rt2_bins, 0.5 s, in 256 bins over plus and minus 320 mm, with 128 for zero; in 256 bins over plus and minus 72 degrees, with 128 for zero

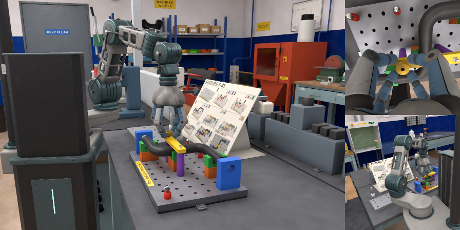R -141 -378 134, 0 0 -100, -78 62 0, 36, tips 0 -28 157, 28 0 157, 0 27 157, -28 0 157. Base. Camera -1079 -319 401, 97 -7 -22, -8 -100 -1

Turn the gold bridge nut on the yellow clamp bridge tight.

0 128 128 128 127 128 234 199 128 128 128 128 128 128 128 128 128 128 128 128 128 128 128
